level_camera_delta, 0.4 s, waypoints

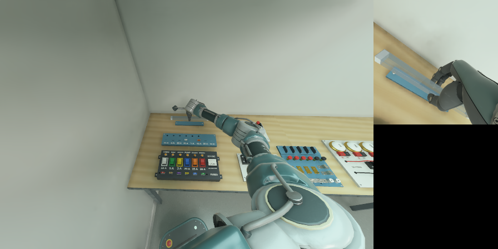R 20 650 628, 0 100 0, 3 0 100, 19, tips 15 30 124, 24 64 125, 6 64 125, -9 41 58, -21 41 53. Base. Camera 731, 0 76 66, 100 0 0

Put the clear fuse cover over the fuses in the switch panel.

R491482412500500500486t502513496i499492498m500493497r499501499l500501498 B500500500
